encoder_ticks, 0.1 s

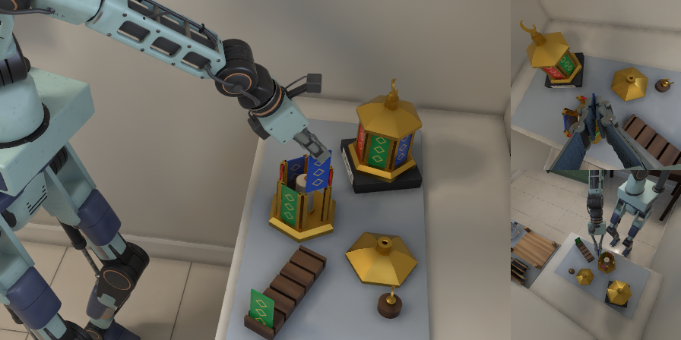R joints 35 38 54 111 -28 17 -15, 594 169 247, 41 41 -82, 71 -71 0, 3. Torso joints 400. Base. Camera 836 -681 1073, -28 65 -71, 92 40 0
2444,2481,2664,3307,1724,2245,1878,3,400,0,0,2048

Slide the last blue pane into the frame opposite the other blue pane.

2437,2485,2653,3310,1720,2235,1880,0,400,0,0,2048
